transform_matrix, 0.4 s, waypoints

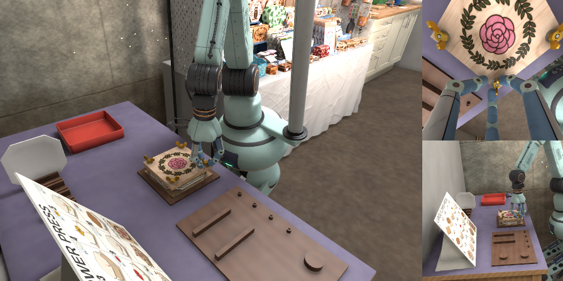R 271 156 67, 1 0 -100, -96 -27 -1, 21, tips 0 -18 146, 16 11 147, -16 8 147. Base. Camera 690 650 560, -56 -62 -54, -75 66 1
matrix: 0.269 -0.963 0.007 0.271 -0.963 -0.269 -0.002 0.156 0.004 -0.006 -1.000 0.067; gripper: 0.021; thumb: 0.000 -0.018 0.146; index: 0.016 0.011 0.147; middle: -0.016 0.008 0.147
base: 0.000 0.000 0.000

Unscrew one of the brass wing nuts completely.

matrix: 0.268 -0.963 0.007 0.268 -0.963 -0.268 -0.002 0.156 0.004 -0.006 -1.000 0.065; gripper: 0.023; thumb: 0.000 -0.022 0.146; index: 0.018 0.010 0.146; middle: -0.017 0.011 0.146
base: -0.001 0.000 0.000
